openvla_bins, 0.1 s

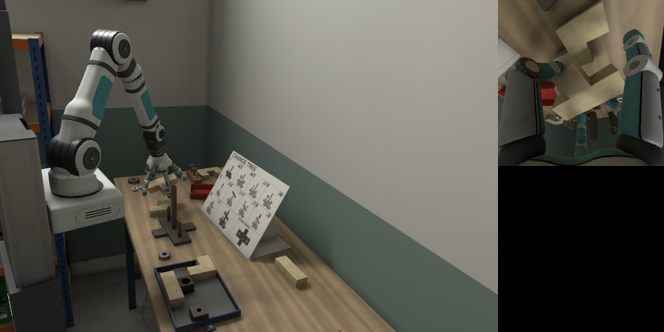R -376 71 1653, 2 81 58, -54 -48 69, 92, tips 0 -54 146, 93 -31 143, 31 44 146, -31 44 146, -89 -29 145. Base. Camera 797, 7 -93 -35

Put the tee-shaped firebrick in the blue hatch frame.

146 125 116 132 131 125 124 128 128 128 128 128 128 128 128 128 128 128 128 128 128 128 128 128 128
